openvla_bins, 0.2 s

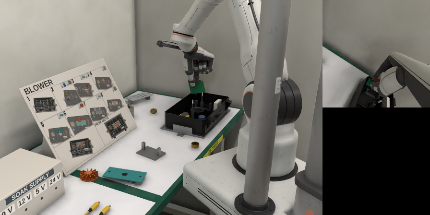R 145 -110 1644, 7 88 47, 48 -44 76, 0, tips 21 50 176, 23 80 178, 9 64 89, -15 61 80, -31 59 72. Camera 632, 0 -93 -37

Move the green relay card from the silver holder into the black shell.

136 132 125 129 127 136 0 128 128 128 128 128 128 128 128 128 128 128 128 128 128 128
